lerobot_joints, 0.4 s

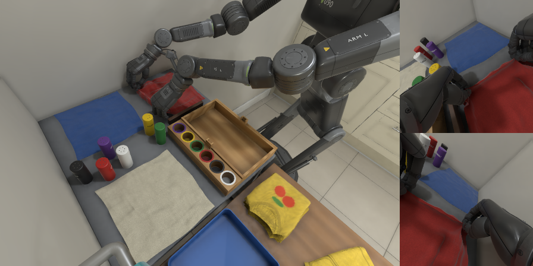R joints 43 12 -16 40 48 -38 -38, 672 -219 30, 21 9 -97, 90 38 23, 0, tips 13 46 122, 18 56 125, 4 52 124, -12 49 122, -28 51 109. L joints 61 -8 -85 37 33 -53 86, 600 -72 27, -1 -24 -97, -94 -32 9, 0, tips 16 -47 122, 17 -58 126, 4 -52 124, -13 -48 122, -27 -51 109. Torso joints 398. Base. Camera 675 500 608, -25 -57 -78, -95 30 8
{"right_j1.pos": 43.5, "right_j2.pos": 12.2, "right_j3.pos": -16.0, "right_j4.pos": 40.5, "right_j5.pos": 48.4, "right_j6.pos": -37.6, "right_j7.pos": -37.8, "right_grip.pos": 0, "right_thumb_x.pos": 13.0, "right_thumb_y.pos": 45.5, "right_thumb_z.pos": 121.8, "right_index_x.pos": 17.6, "right_index_y.pos": 55.6, "right_index_z.pos": 125.3, "right_middle_x.pos": 4.1, "right_middle_y.pos": 52.2, "right_middle_z.pos": 124.4, "right_ring_x.pos": -12.4, "right_ring_y.pos": 48.6, "right_ring_z.pos": 121.9, "right_little_x.pos": -28.0, "right_little_y.pos": 50.8, "right_little_z.pos": 109.3, "left_j1.pos": 60.6, "left_j2.pos": -8.4, "left_j3.pos": -84.6, "left_j4.pos": 36.9, "left_j5.pos": 32.7, "left_j6.pos": -52.9, "left_j7.pos": 86.2, "left_grip.pos": 0, "left_thumb_x.pos": 16.4, "left_thumb_y.pos": -46.5, "left_thumb_z.pos": 121.7, "left_index_x.pos": 16.7, "left_index_y.pos": -58.2, "left_index_z.pos": 126.4, "left_middle_x.pos": 4.3, "left_middle_y.pos": -51.8, "left_middle_z.pos": 123.9, "left_ring_x.pos": -12.9, "left_ring_y.pos": -48.4, "left_ring_z.pos": 121.7, "left_little_x.pos": -27.4, "left_little_y.pos": -50.9, "left_little_z.pos": 109.3, "t1.pos": 397.5, "forward.pos": 0.0, "left.pos": 0.0, "turn_left.pos": 0.0}

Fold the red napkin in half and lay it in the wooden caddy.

{"right_j1.pos": 43.5, "right_j2.pos": 12.2, "right_j3.pos": -16.0, "right_j4.pos": 40.4, "right_j5.pos": 48.3, "right_j6.pos": -37.6, "right_j7.pos": -37.8, "right_grip.pos": 0, "right_thumb_x.pos": 18.9, "right_thumb_y.pos": 70.5, "right_thumb_z.pos": 108.5, "right_index_x.pos": 19.5, "right_index_y.pos": 37.5, "right_index_z.pos": 117.0, "right_middle_x.pos": 4.8, "right_middle_y.pos": 45.1, "right_middle_z.pos": 121.0, "right_ring_x.pos": -12.4, "right_ring_y.pos": 48.6, "right_ring_z.pos": 121.9, "right_little_x.pos": -27.8, "right_little_y.pos": 51.6, "right_little_z.pos": 109.3, "left_j1.pos": 60.6, "left_j2.pos": -8.3, "left_j3.pos": -84.6, "left_j4.pos": 37.0, "left_j5.pos": 32.7, "left_j6.pos": -52.9, "left_j7.pos": 86.2, "left_grip.pos": 0, "left_thumb_x.pos": 19.2, "left_thumb_y.pos": -70.0, "left_thumb_z.pos": 109.1, "left_index_x.pos": 20.1, "left_index_y.pos": -36.3, "left_index_z.pos": 116.9, "left_middle_x.pos": 4.9, "left_middle_y.pos": -45.9, "left_middle_z.pos": 120.7, "left_ring_x.pos": -13.0, "left_ring_y.pos": -48.3, "left_ring_z.pos": 121.7, "left_little_x.pos": -27.4, "left_little_y.pos": -50.8, "left_little_z.pos": 109.3, "t1.pos": 397.5, "forward.pos": 0.0, "left.pos": 0.0, "turn_left.pos": 0.0}
